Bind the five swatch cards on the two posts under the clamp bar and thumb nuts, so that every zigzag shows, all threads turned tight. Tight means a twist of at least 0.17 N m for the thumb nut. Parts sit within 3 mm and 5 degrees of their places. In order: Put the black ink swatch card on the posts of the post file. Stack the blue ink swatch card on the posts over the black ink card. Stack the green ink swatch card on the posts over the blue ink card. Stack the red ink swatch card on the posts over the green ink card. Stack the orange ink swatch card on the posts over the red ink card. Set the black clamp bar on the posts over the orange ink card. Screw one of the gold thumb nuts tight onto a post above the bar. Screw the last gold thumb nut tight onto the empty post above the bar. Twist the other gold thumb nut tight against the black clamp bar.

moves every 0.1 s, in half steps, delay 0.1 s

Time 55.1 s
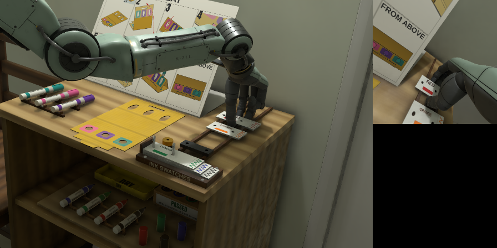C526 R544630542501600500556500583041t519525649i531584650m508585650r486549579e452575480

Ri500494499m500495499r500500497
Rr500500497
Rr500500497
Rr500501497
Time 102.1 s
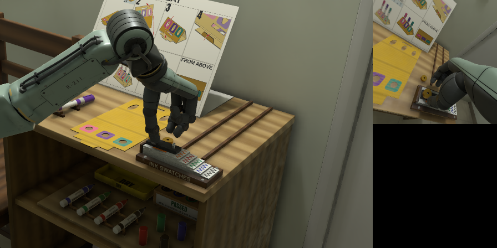C526 R499619492501600500570500572039t516525649i531582650m508582649r487548580e407605455

R486500527t506506499
R498500529t503508499
R508500526t501509499
R518500520t499508499
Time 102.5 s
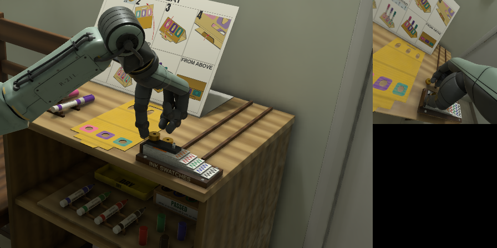C526 R495619497500600500570500571039t524525649i531582650m508582649r487548580e405605456

R525500513t497506499
R528500501t496504499
R524500491t495501500
R519500481t495499500
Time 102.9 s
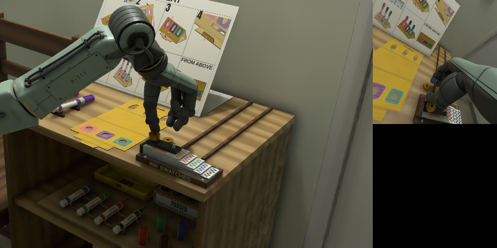C526 R500619500500600500570500571030t524534648i531582650m508582649r487548580e410604457

R510500476t495497500
R500500474t495495501
R491500476t497493501
R482502480t498491502
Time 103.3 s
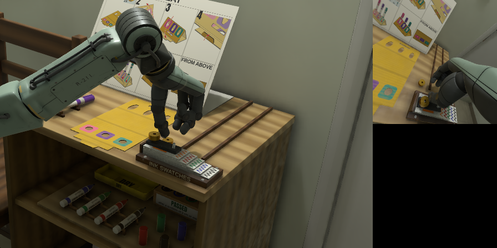C526 R503619495500600500570500571026t519537647i531582650m508582649r487548580e411603456

R473502486t501490502
R471502498t503489502
R470502510
R476502520t508496501
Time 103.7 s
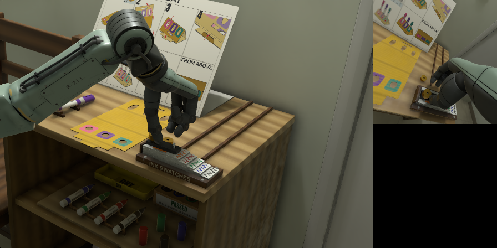C526 R499619492501600500570499571035t513528649i531582650m508582649r487548580e407605455

R484500526t508501500
R495500527t508504500
R506500528t505508499
R517500522t502509499
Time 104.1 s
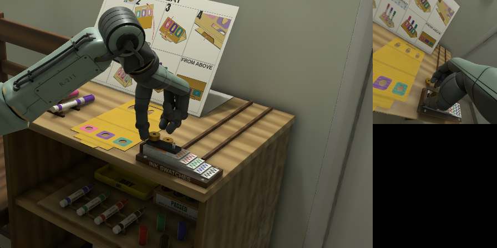C526 R495619496500600500570500571043t521521650i531582650m508582649r487548580e405605456

R524500515t499509499
R527498502t497508499
R526498492t495506499
R522500480t492504499
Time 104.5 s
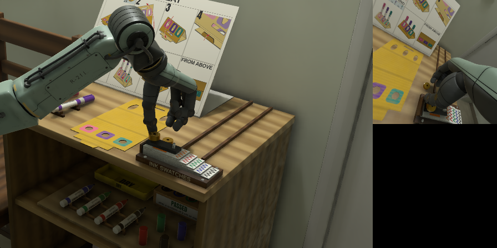C526 R499619500500600500570500571034t527529649i531582650m508582649r487548580e409604457

R514500473t492501500
R502500473t494497500
R491500476t496495501
R481500481t498493501
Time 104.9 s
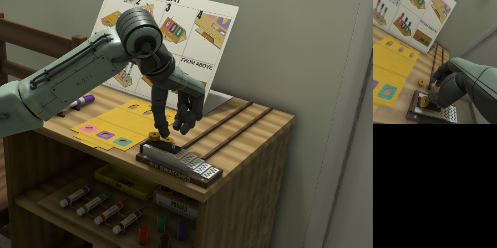C526 R503619495500600500570500571027t518536647i531582650m508582649r487548580e411603456

R475502487t500492502
R472502497t503491502
R471502508t505491502
R476502520t508494501
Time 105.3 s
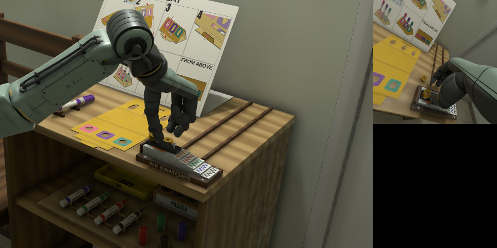C526 R499619492501600500570499571032t512531648i531582650m508582649r487548580e407605455

R483500527t509499501
R495500530t509504500
R508500529t506507499
R518500520t503509499
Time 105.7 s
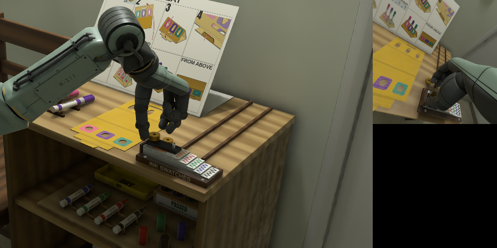C526 R495619497500600500570500571042t521521650i531582650m508582649r487548580e405605456

R525500513t499509499
R527498502t497508499
R526500492t495505499
R521500482t493502499
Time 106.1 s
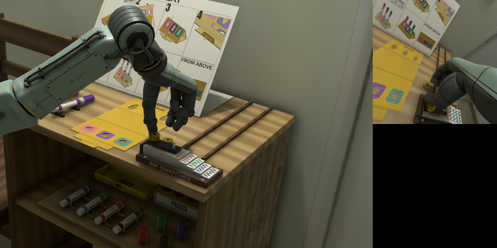C526 R500619500500600500570500571032t527531649i531582650m508582649r487548580e409604457

R515500476t492499500
R502500473
R491500473t495494501
R480500478t496491502
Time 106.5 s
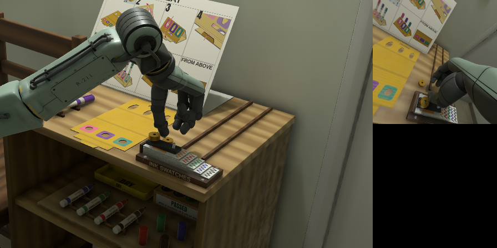C526 R503619496500600500570500571026t520538647i531582650m508582649r487548580e411603456

R476500485t498489502
R472502497t502488502
R470504507t504489502
R475504517t507492502
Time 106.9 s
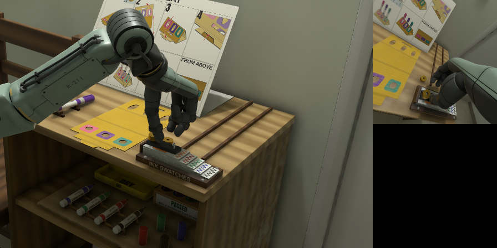C526 R499618492501600500570499571032t512531648i531582650m508582649r487548580e408604455

R484502526t509497501
R495502530t508503500
R506502528t506507500
R518500520t503509499
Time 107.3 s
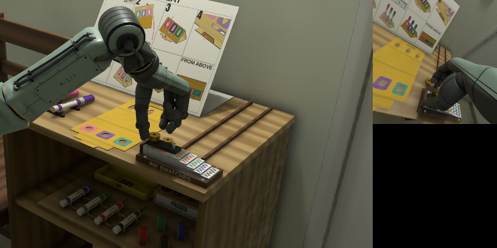C526 R495619497500600500570500571044t520520650i531582650m508582649r487548580e405605456

R525498513t500509499
R527498502t497508499
R524500491t495506499
R523500481t492507499
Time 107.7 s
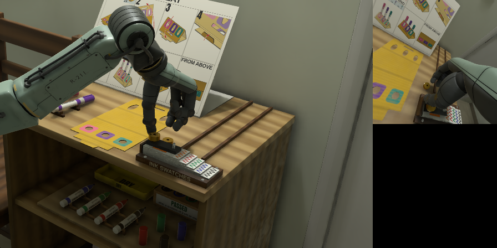C526 R499619500500600500570500571037t528526649i531582650m508582649r487548580e409604457

R519500474t490507499
R510500469t485503499
R501498465t482499500
R487500471t484493500
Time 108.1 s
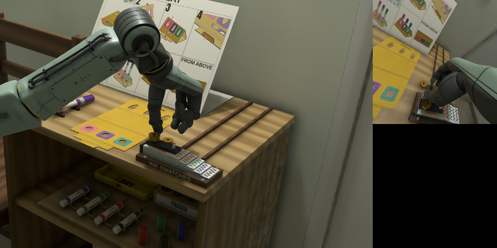C526 R502619497500600500571500571025t528539647i531582650m508582649r487548580e411604456

R476502482t489488502
R471502498t495490501
R471500505t500493501
R472500499t504495501
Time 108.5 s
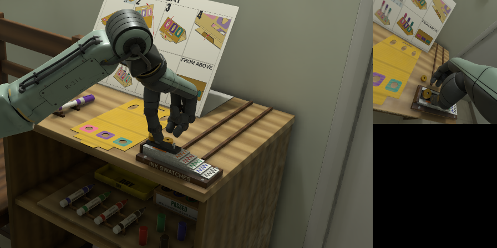C526 R498619492501600500570499571032t510531648i531582650m508582649r487548580e407605455

R474502493500496500500t507498501
R485502491503486499500t507500501
R498500492506476499500t506502500
R503500495506482499500t504503500
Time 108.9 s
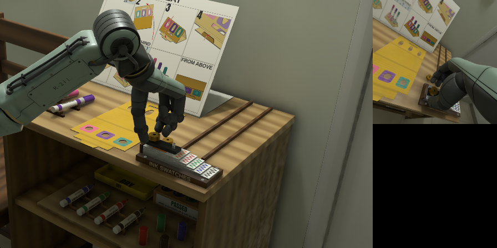C526 R493619492501600501566499575037t515526649i531582650m508582649r487548580e403606454

hold
R500500500500498500500
hold
hold
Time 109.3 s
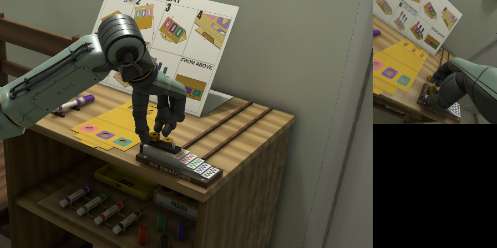C526 R494619491502600503560496580034t519529649i531582650m508582649r487548580e404605453

R502500497503486499500
R503500495506472499500
R502500497507468497500
R501502498507468497500
